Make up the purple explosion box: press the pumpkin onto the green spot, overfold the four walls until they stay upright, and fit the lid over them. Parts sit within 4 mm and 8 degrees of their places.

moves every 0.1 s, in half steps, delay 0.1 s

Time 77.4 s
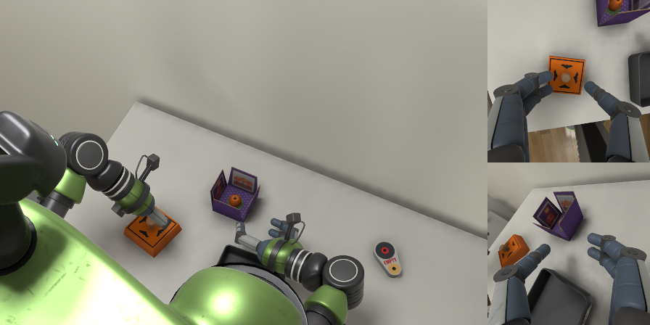C557 R516851440466552578592534518054t500464646i512535647m488536647e507808329 L463843443519596522578499438046t500532646i512468647m488469647e402807367

R483502491523498484500
R489500494516498491500
hold
R499500499501500499500
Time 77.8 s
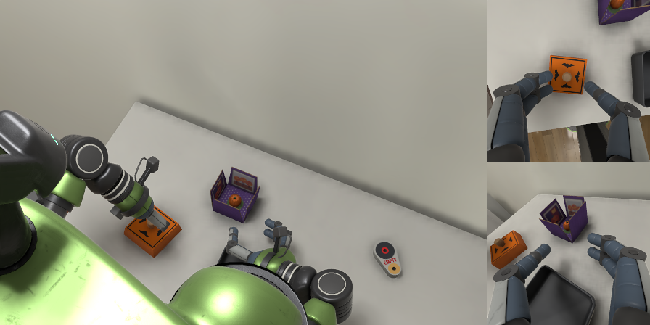C557 R513851439469542585595520524054t500464646i512535647m488536647e504808324 L463843443518596523578500437046t500532646i512468647m488469647e401807366

hold
hold
L504514502t500495500i500504500m500505500
L505528506i500505500
L505538506t500495500i500505500m500506500
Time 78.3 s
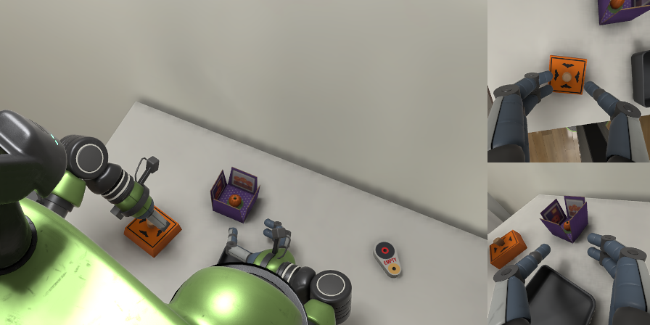C557 R513851439470543585595520524054t500464646i512535647m488536647e504808324 L463843443518596523578500437045t500531646i512469647m488470647e401807366

L504540504t500495500i500505500m500506500
L501536501t500495500i500505500m500506500
L500528500500500500500t500495500i500505500m500506500
L499518499t500495500i500505500m500506500
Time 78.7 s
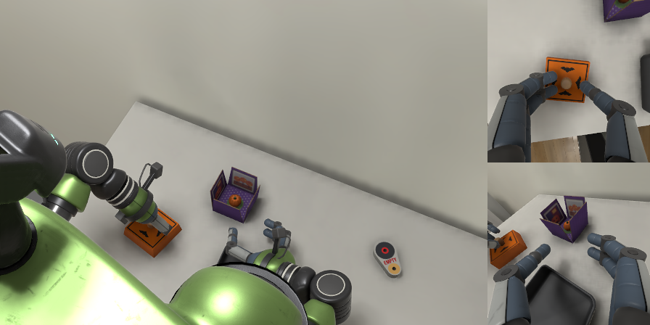C557 R514851439470543585595520524054t500464646i512535647m488536647e504808324 L464850445518596523578500437031t500524646i512475647m488477647e401807366

Lt500495500i500505500m500506500
Lt500495500i500505500m500506500
Lt500495500i500505500m500505500
Lt500495500i500505500m500505500
